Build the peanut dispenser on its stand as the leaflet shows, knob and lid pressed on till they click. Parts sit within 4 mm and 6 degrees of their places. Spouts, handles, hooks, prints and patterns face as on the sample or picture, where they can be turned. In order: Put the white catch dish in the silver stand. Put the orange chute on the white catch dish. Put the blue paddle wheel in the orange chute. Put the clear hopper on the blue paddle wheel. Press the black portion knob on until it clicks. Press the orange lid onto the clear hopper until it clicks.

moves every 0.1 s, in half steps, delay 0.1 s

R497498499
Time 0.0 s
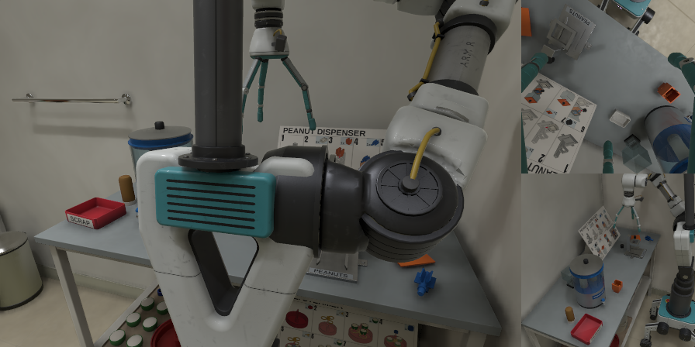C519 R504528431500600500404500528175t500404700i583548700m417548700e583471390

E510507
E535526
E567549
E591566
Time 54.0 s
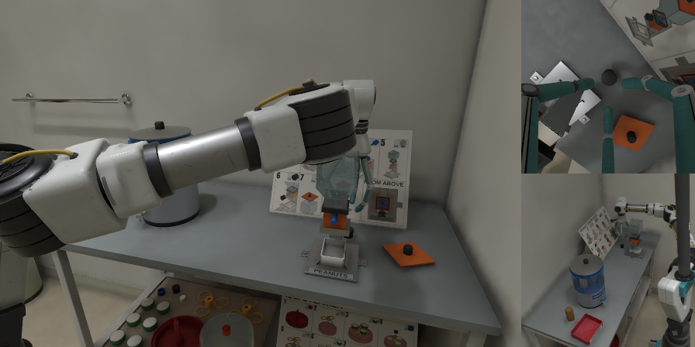C519 R558590445499600500600501499044t500472699i524514699m475514700e515514362

R498544498
hold
hold
hold
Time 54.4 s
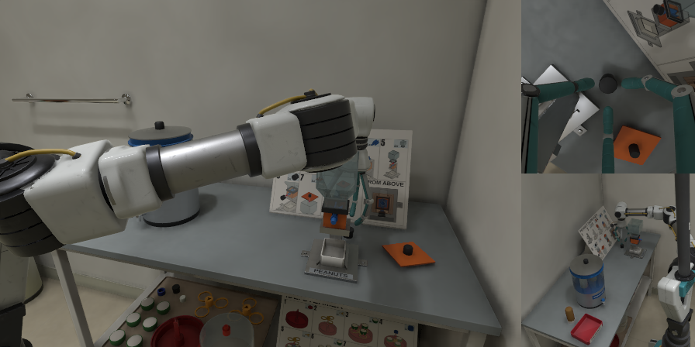C519 R558598445500600500600500498044t500472699i524514699m475514700e516517363

R498496498
hold
Re498498509
Re493478514
R496496501e487462517
Re483450524
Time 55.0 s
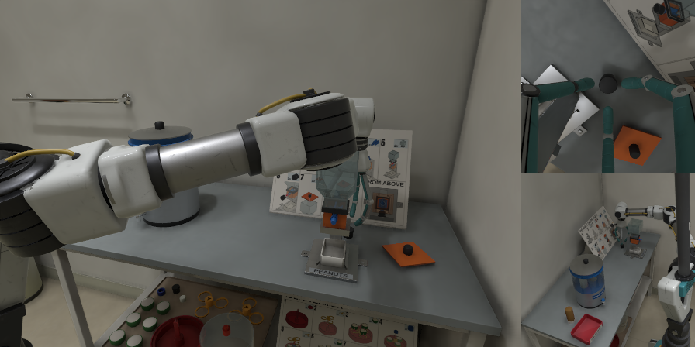C519 R558598445499600500600501498044t500472699i524514699m475514700e516516363

Re481452527
Re478452528
hold
R497498497
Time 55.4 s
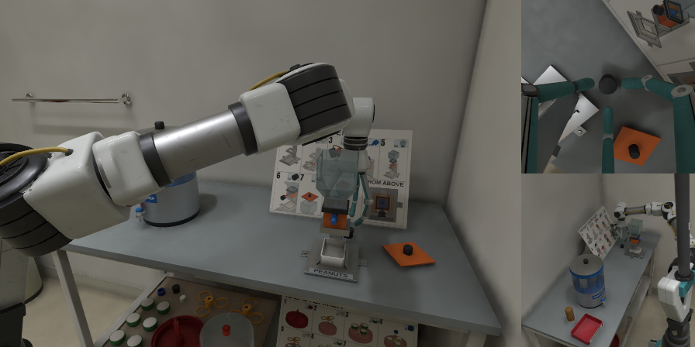C519 R558598446500600500600500498044t500472699i524514699m475514700e513507366

Re472448539
hold
hold
R497508497
R497522497500502498500e507526503
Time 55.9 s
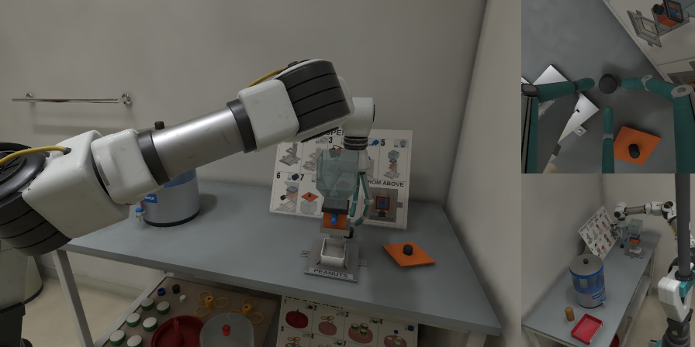C519 R558598445500600500600500498044t500472699i524514699m475514700e513507366

R497542497e512546499
R498554498e515562493
R498548498
R498532498
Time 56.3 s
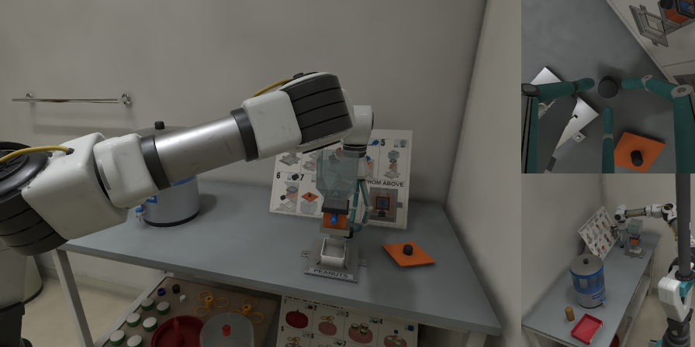C519 R558604445500600500600500498044t500472699i524514699m475514700e514512365

R496512501502500500500
R496502499
hold
hold
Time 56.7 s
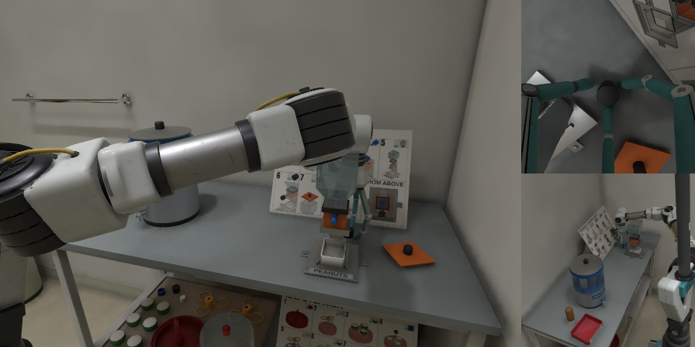C519 R558609445500600500600500497044t500472699i524514699m475514700e515516364

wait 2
Rt500505500i496497500m505497500
Rt500510500i491494500m510494500
Rt500511500i490494500m510494500
Rt500503500i496498499m504497499
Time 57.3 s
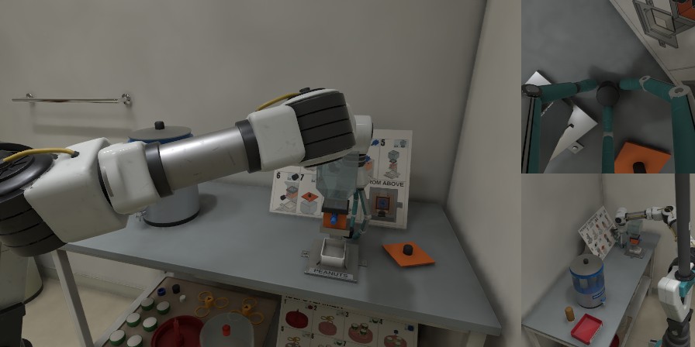C519 R558609445500600500600500498033t500477699i520511699m480511700e515516364

Rt500507497i490494496m511494496
Rt500514495i482490493m518490492
Rt500516495i480489492m520489492
hold
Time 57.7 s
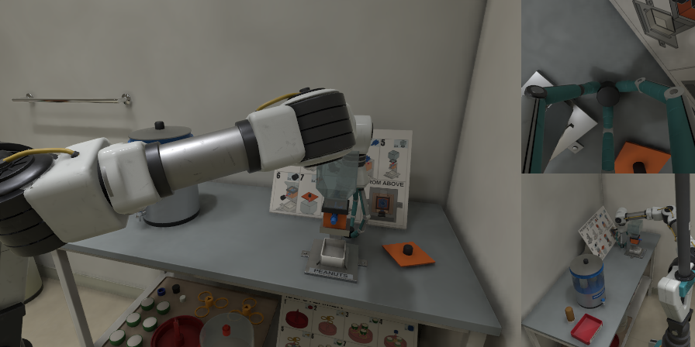C519 R558609445500600500600500498023t500482698i516509699m485509699e515516364

Ri480489492
Rt500513495
hold
hold
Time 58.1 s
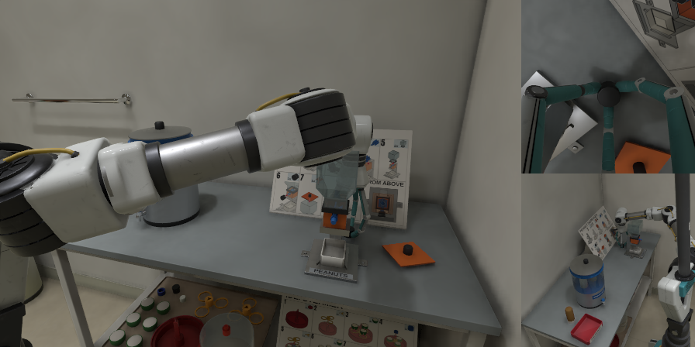C519 R558609445500600500600500498022t500483698i516509699m485509699e515516364

R496482499
R498468500
R503456503504500501500
R512456508509498504500
